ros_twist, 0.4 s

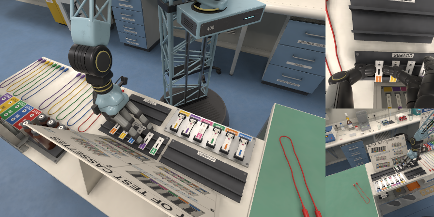R 368 -551 17, 5 3 -100, 80 60 6, 13, tips 0 -21 157, 30 117 163, 0 15 160, -30 116 163. Camera 818 -538 565, -62 22 -75, 40 92 -5

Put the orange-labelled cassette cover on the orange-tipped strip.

twist: {linear: {x: 0.004, y: 0.003, z: 0.025}, angular: {x: 0.00, y: 0.00, z: 0.00}}
gripper: {position: 0.011}
thumb: {thumb_x: 0.000, thumb_y: 0.000, thumb_z: 0.000}
index: {index_x: 0.000, index_y: 0.000, index_z: 0.000}
middle: {middle_x: 0.000, middle_y: 0.000, middle_z: 0.000}
ring: {ring_x: 0.000, ring_y: 0.000, ring_z: 0.000}
